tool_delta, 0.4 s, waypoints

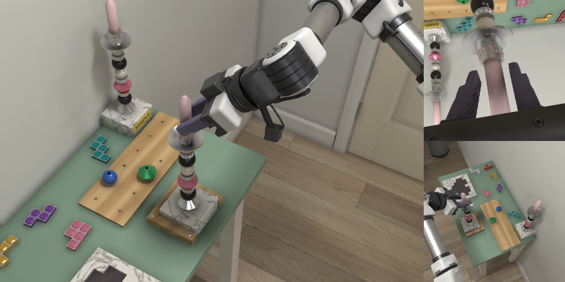R -34 682 649, -68 70 20, -29 0 -96, 36. Camera 977, 1 75 66, 100 -1 0

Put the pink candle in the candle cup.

R498500478500500500500
